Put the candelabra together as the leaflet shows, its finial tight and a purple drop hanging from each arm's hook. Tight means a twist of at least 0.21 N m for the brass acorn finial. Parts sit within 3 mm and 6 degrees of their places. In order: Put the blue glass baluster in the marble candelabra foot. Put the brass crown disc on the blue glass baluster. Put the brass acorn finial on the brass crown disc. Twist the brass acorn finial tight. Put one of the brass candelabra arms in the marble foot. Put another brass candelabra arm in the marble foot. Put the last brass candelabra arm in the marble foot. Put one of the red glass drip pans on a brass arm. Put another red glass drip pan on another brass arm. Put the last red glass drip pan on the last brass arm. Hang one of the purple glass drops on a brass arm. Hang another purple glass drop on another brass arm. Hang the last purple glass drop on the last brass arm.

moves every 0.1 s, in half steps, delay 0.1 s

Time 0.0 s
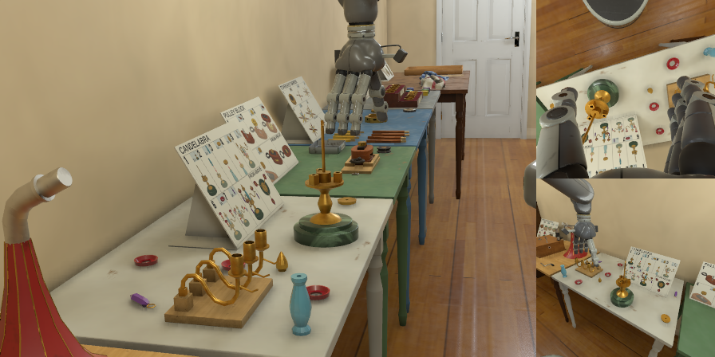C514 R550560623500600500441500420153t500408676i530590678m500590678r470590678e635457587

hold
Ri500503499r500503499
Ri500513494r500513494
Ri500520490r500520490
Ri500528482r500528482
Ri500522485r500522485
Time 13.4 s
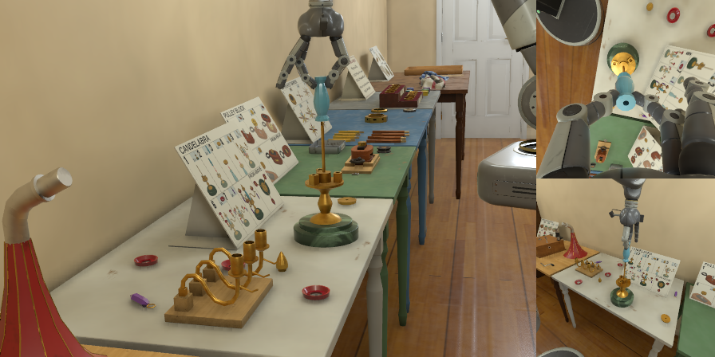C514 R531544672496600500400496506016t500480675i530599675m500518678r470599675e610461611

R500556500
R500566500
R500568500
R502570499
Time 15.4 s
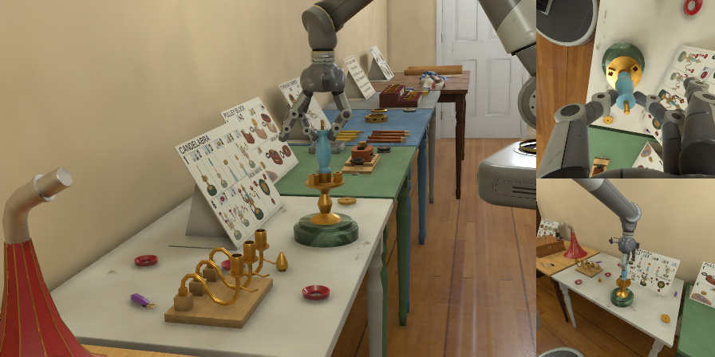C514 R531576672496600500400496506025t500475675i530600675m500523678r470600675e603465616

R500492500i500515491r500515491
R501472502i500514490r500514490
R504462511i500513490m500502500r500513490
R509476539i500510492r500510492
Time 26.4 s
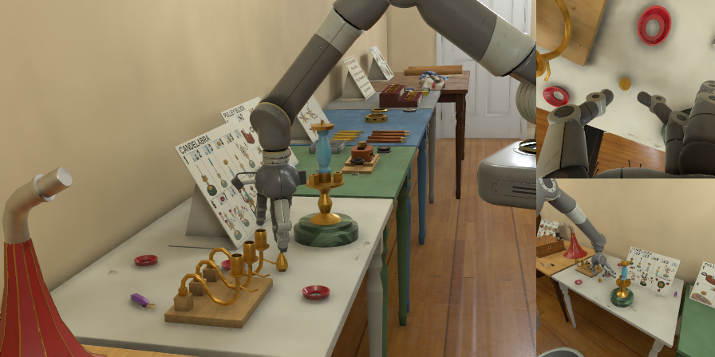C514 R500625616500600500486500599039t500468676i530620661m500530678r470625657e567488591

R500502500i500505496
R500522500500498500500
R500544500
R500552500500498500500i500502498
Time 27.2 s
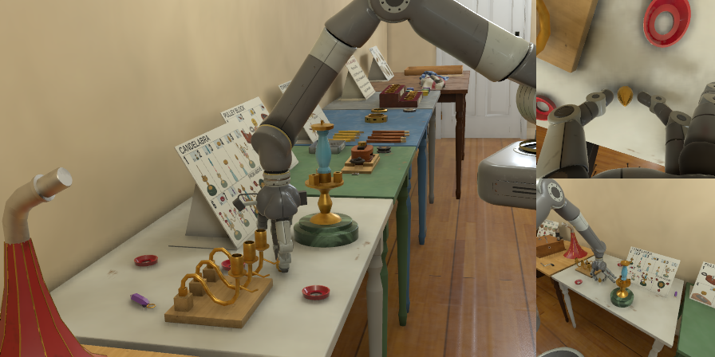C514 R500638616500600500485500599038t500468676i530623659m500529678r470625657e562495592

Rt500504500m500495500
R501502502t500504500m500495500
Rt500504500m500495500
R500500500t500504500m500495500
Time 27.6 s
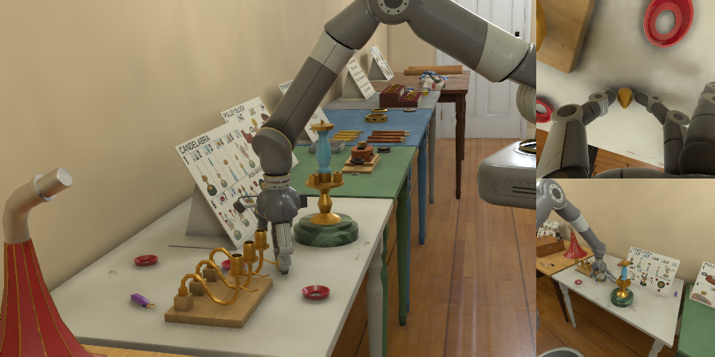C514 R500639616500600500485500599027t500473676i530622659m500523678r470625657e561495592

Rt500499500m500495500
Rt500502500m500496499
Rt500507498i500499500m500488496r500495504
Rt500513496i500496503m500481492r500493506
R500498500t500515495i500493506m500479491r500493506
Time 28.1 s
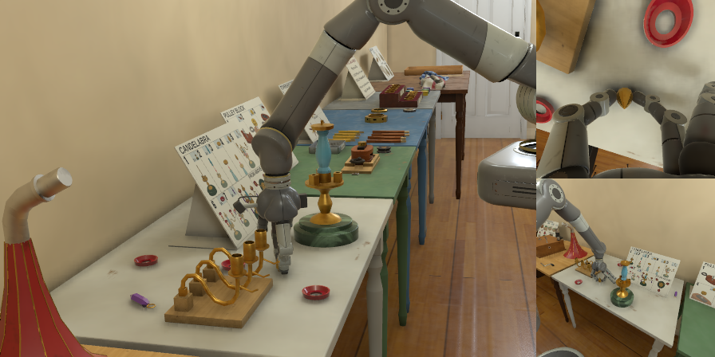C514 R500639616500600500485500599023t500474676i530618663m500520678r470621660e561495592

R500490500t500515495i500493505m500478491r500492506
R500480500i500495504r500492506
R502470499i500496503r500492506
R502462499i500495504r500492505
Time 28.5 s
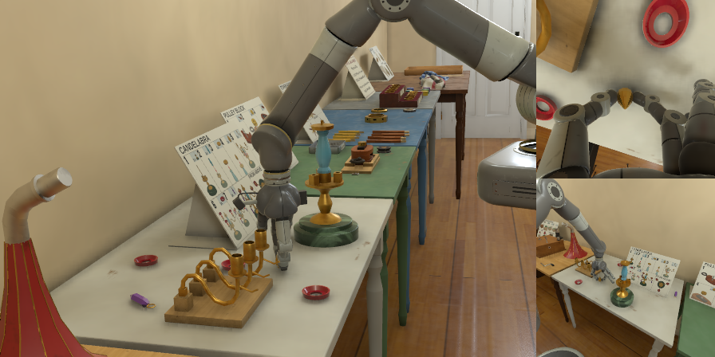C514 R500635616500600500485500599022t500475675i530611668m500520678r470612667e563493592

R500472500i500497502r500492505
Rr500492505
Ri500499500r500492505
hold
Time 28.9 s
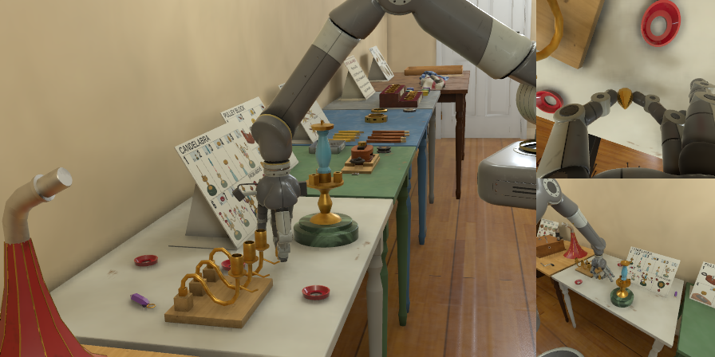C514 R500632616500600500485500599022t500475675i530607671m500520678r470603673e564491591

R501494502i500498501
R502468508500494500500i500495503
R503438517500484500500i500494503
R505412529500462500500
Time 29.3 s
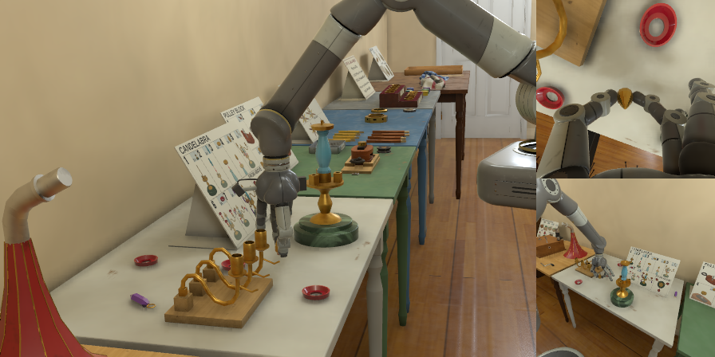C514 R501625617500600500479500598022t500475675i530603673m500520678r470599675e568487592

R509396539500440500500
R510388545500424500500i500496502
R513388550500418500500
R517392553502418499500
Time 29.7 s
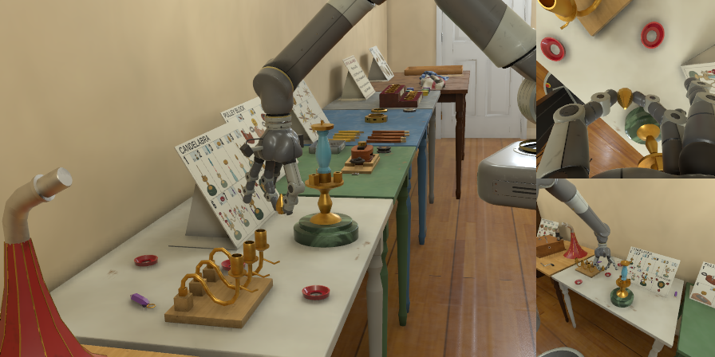C514 R503601627499600500432499573021t500475675i530598675m500520678r470599675e581475600

R520396555502418499500
R522400554499420498500
R524406558499422498500
R528412560502424499500
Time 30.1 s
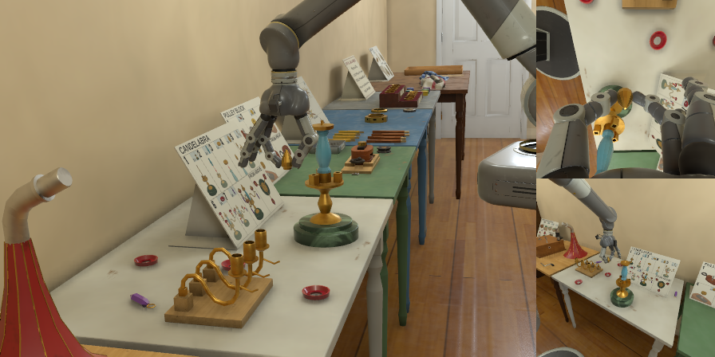C514 R507581638498600500404498527021t500475675i530597676m500520678r470599675e590469605

R530416561502426499500i500498500
R535422561499426498500
R539430563499428498500
R543438567500428500500
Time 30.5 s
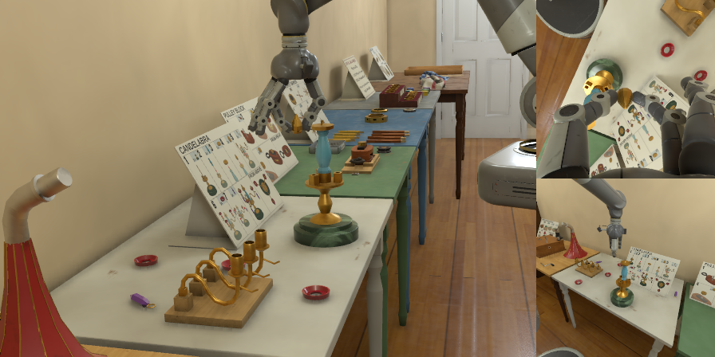C514 R516562653498600500407498463021t500475675i530595676m500520678r470599675e602464611

R549448569500428500500
R554460570499432498500
R550482563499446498500
R545504550500466500500
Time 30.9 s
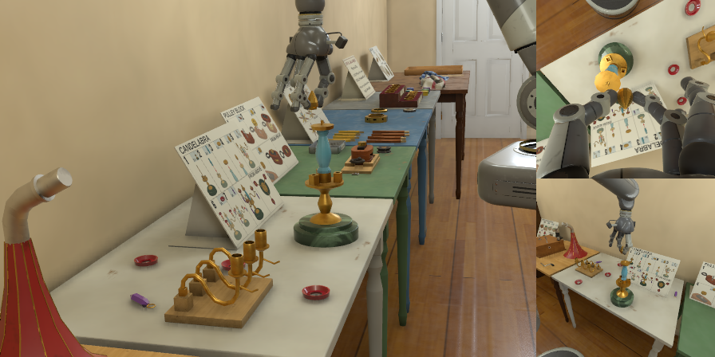C514 R526553666498600498433497426021t500475675i530595676m500520678r470599675e608463614

R528522528500484500500
R510532510502496499500
R501528502
R499514498
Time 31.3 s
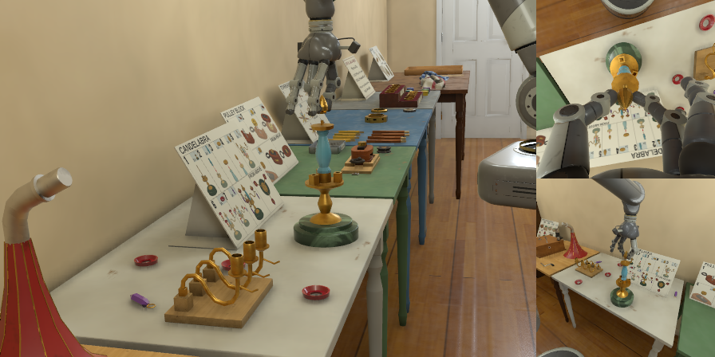C514 R531559671498600498442498418021t500475675i530595676m500520678r470599675e609463617

hold
hold
hold
R498506501
R498514501498498501500
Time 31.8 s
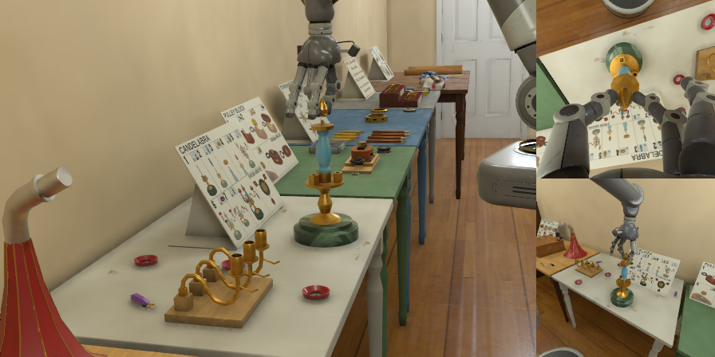C514 R531559671498600499442498419021t500475675i530595676m500520678r470599675e609463617

R498516501
R500514500
R502510499
R500508500
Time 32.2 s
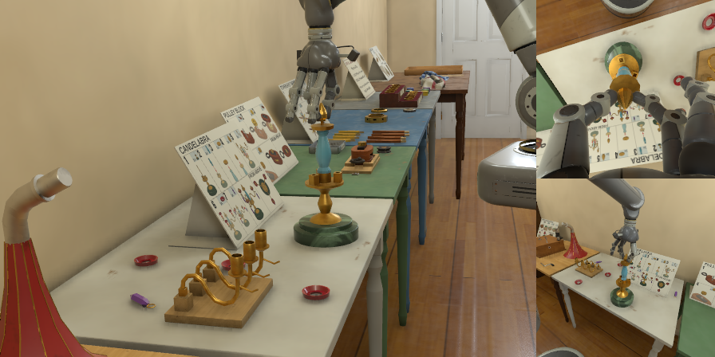C514 R530563671498600498443497418021t500475675i530595676m500520678r470599675e608464618

hold
hold
R500500500500542500500
R500500500500584500500t500512496m500480492
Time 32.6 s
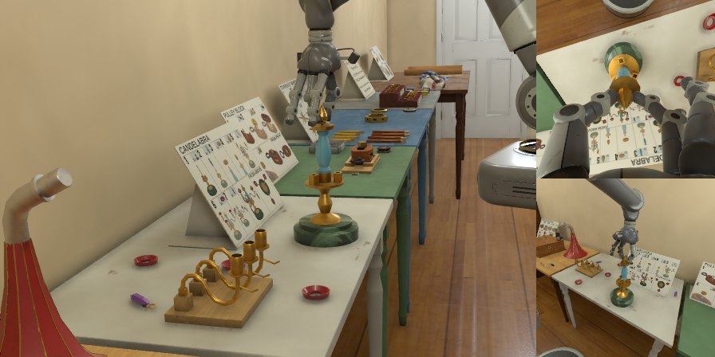C514 R530564671498600498439497421021t500476675i530595676m500520678r470599675e608464618

R500500500500598500500m500481493
R501500502500598500500e489500481
R501500502500598500500m500482493
R500500500500596500500t500511496
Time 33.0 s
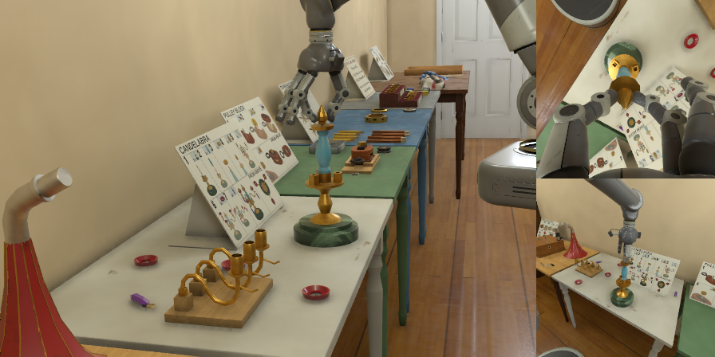C514 R530564672497600499403497475022t500476675i530595676m500520678r470599675e607463615

R501500502500596500500
R501500502500598500500
R500500500500598500500
R500500500500598500500
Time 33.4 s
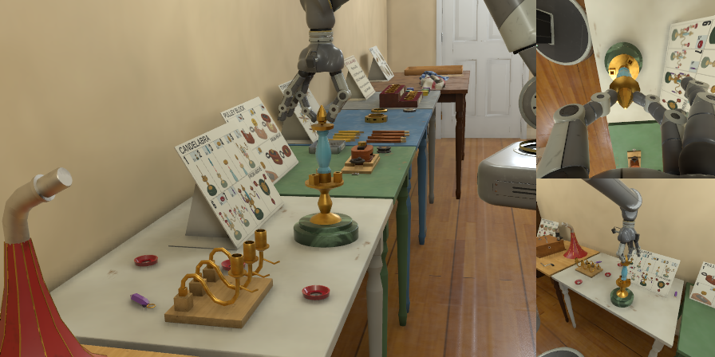C514 R531564672498600501412497548022t500475675i530595676m500520678r470599675e605463612

R501500502500596500500
R500500500500596500500
R502500499500598500500
R502500499500598500500
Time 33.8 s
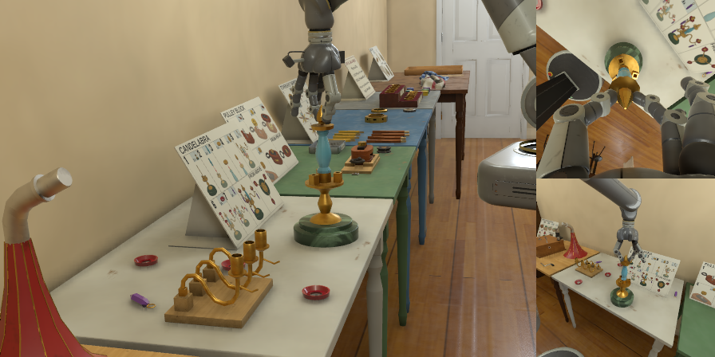C514 R531564672499600503478497598022t500475675i530595676m500520678r470599675e602464608

R500500500500598500500
R500500500500600500500
R500500500500602500500
R500500500500602500500
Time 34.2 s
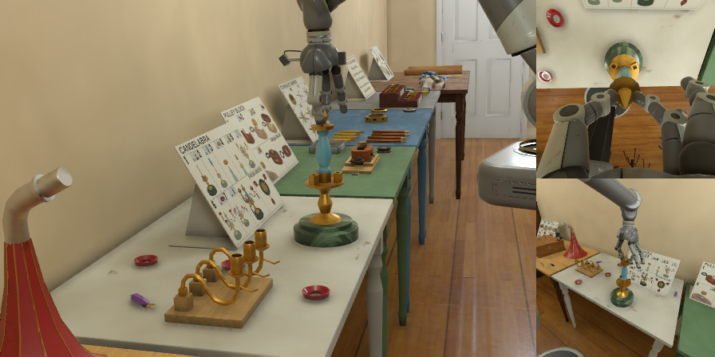C514 R531564672501600502544497590022t500475675i530595676m500520678r470599675e599465607

R500500500500604500500
R500500500500606500500
R500500500500606500500
R500500500500606500500e475510477
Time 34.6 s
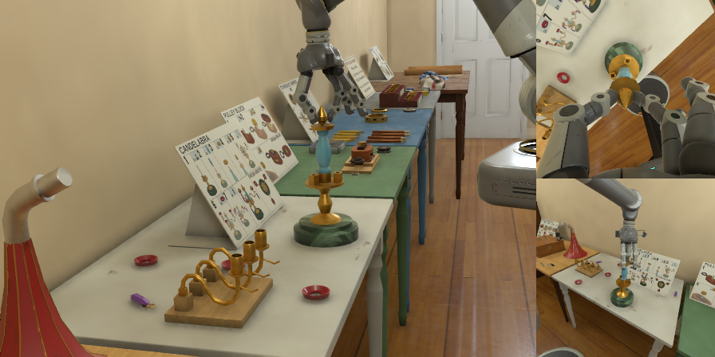C514 R531564671502600500598498519022t500475675i530595676m500520678r470599675e595467603

R500500500502606499500
R500500500502606499500
R500500500500608500500
R500500500500610500500
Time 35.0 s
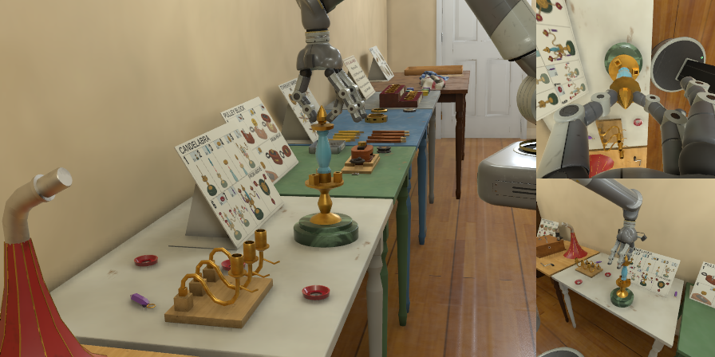C514 R531564671502600499580498441022t500475675i530595676m500520678r470599675e589469598

R500500500500584500500
R500500500500540500500
hold
hold
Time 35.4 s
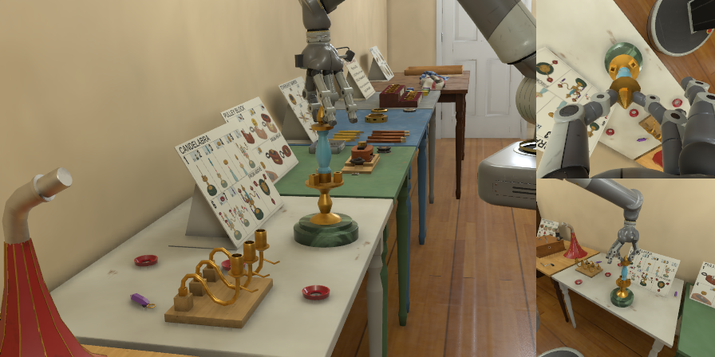C514 R531564671501600498542497409022t500475675i530595676m500520678r470599675e586471595

Rt500508497m500486495
R500498500500496500500t500503499m500495498
R502496499500486500500t500499500m500501500
R502496499500470500500t500498500m500502500
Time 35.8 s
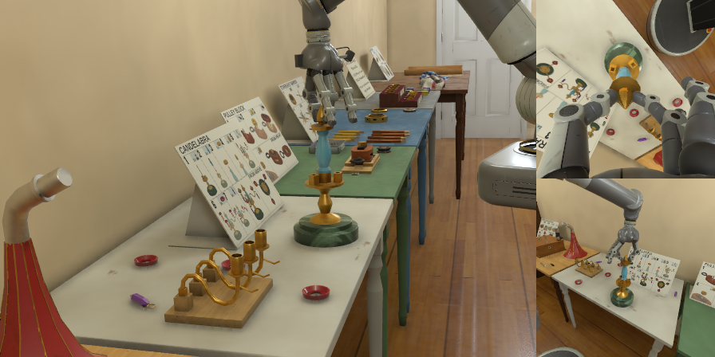C514 R531564671501600498543497410022t500475675i530595676m500520678r470599675e586471596

R503496501500436500500t500497500m500503500
R501498502501404502500t500496500m500504500
R501500502501392502500t500494500i500514493m500507500r500512492
R502500499501392502500t500496500i500520489r500515491
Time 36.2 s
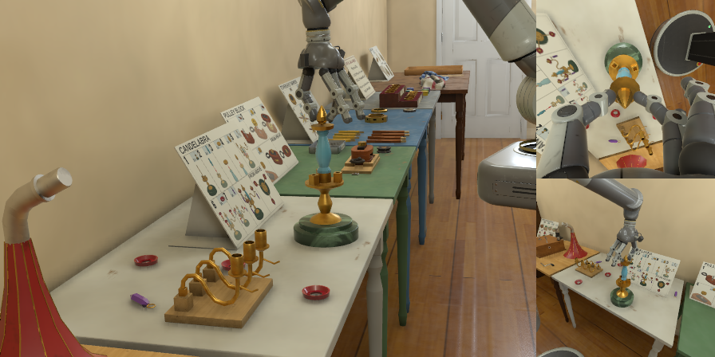C514 R531563671502600499580498439029t500472676i530595676m500524678r470599675e590469598

R500500500501394502500t500498500i500517490r500516490
R500500500499394503500i500515489r500514489
R501500502498396501500i500512491r500508493
R501500502498398501500
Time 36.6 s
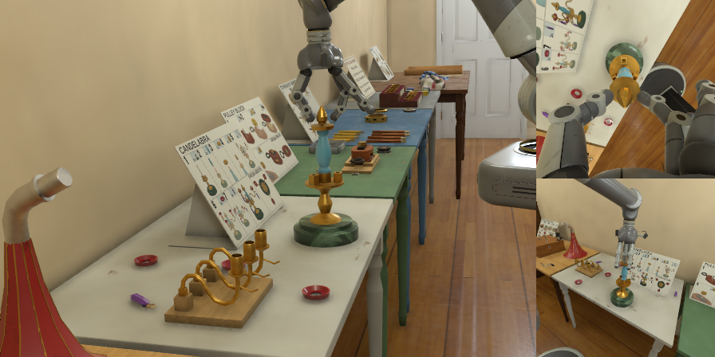C514 R531563672501600500596499528038t500468676i530616663m500529678r470617663e596466604

R498500501498398501500i500506496r500507494
R498500501498398501500
R498500501499400503500
R501500502501400502500
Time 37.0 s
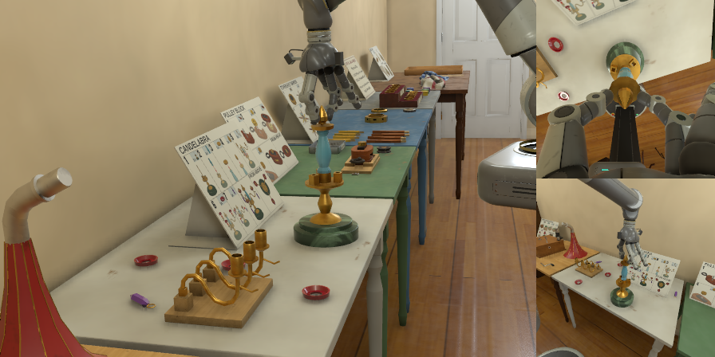C514 R531563672500600500547500588039t500468676i530624658m500529678r470621660e599465607

R500500500500400500500i500502498r500504497
R497500499500400500500i500502498
R497500499500400500500r500502498
R500498500500400500500
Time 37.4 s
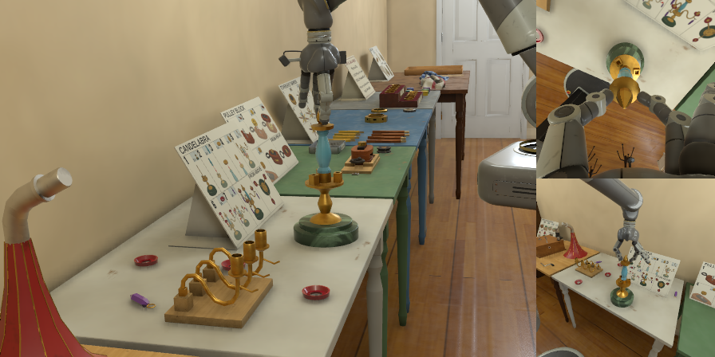C514 R530564672500600500471500596039t500468676i530623659m500529678r470624657e602464610

R500498500500398500500
R500500500500398500500i500503497
R500500500500400500500
R499500498500400500500
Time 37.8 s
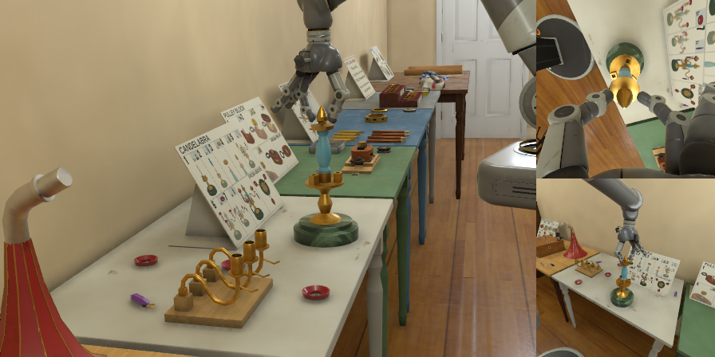C514 R530563672500600500411500546039t500468676i530623659m500529678r470625657e604464613

R501500497500398500500
R501500497499398498500
R500500500500400500500
R500500500500400500500
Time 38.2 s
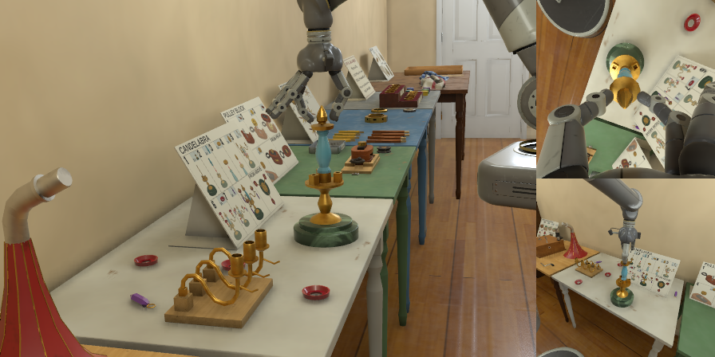C514 R530563671500600500402500479039t500468676i530622659m500529678r470625657e606464615

R502500499500402500500
R502500499500404500500t500503500i500502498m500496500
R500500500500404500500t500505500m500494500
R501500502500404500500
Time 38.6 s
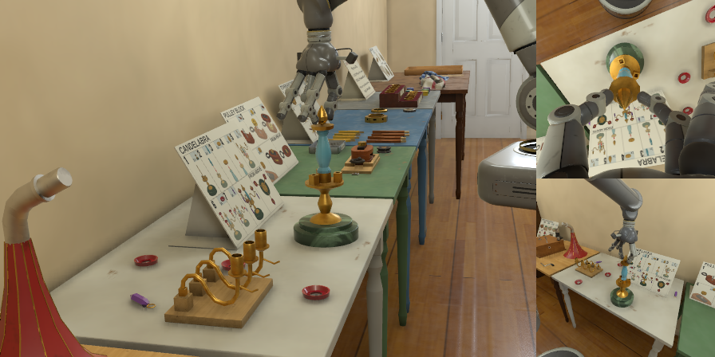C514 R530563671500600500452500412036t500469676i530622659m500528678r470625657e608464618

R501500502500430500500t500505500m500494500
R502500499500470500500t500505500m500494500
Rm500494500
R500500500t500501500m500499499
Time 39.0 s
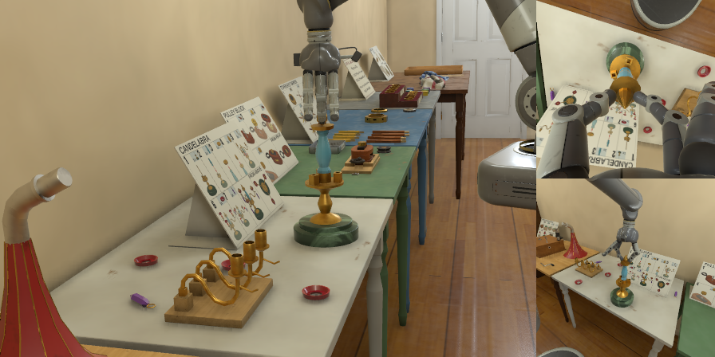C514 R531563671500600500492500400026t500473676i530621660m500522679r470625657e609464619

Rt500505498i500502498m500493497r500498502
Rt500509497i500498501m500486494r500493506
Rt500512496i500494505m500482493
Ri500493506r500493506
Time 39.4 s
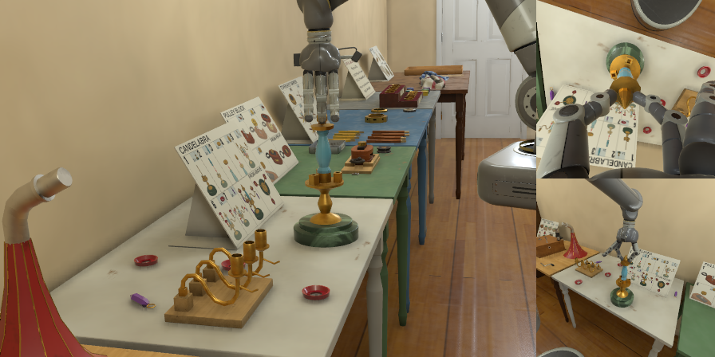C514 R531564671500600500492500400023t500475676i530616664m500520678r470620661e609464619

Ri500494504r500492506
R500498500500526500500i500495504r500492506
R500498500500568500500i500495503r500492506
R500498500500592500500i500494504r500492505
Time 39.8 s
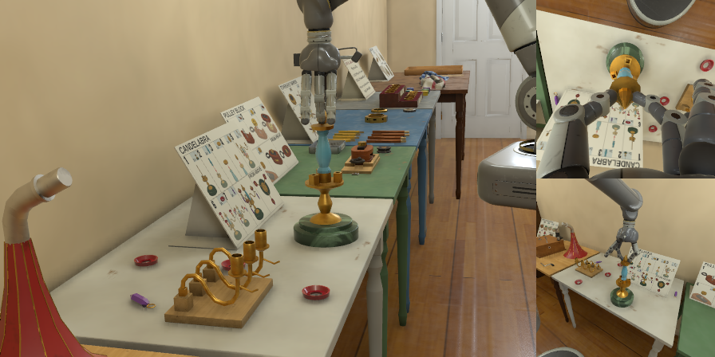C514 R531564671500600500476500403022t500475676i530610668m500520678r470612667e609464619

R498498501500598500500r500493505
R498498501500600500500i500495503r500496502
R500500500500598500500r500497502
R500500500500598500500r500501499
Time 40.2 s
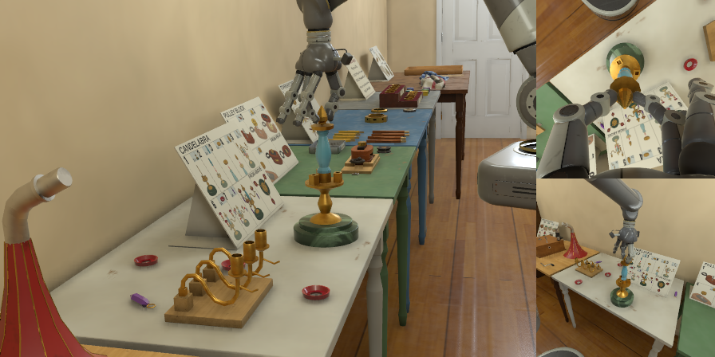C514 R530564671500600500411500454022t500475676i530604673m500520678r470603673e606464616

R498498501500598500500
R498498501500598500500i500498501
R501500502500598500500
R501500502500598500500e487500482
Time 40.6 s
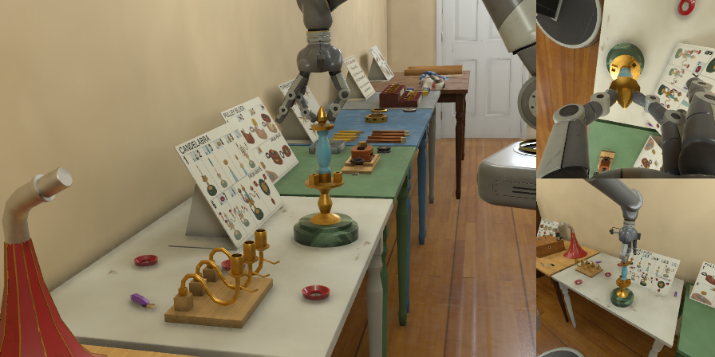C514 R530564672500600500402500519022t500475676i530602673m500520678r470603674e605464615

R501498502500598500500
R501498502500598500500i500498501
R501498502500598500500
R501498502500598500500
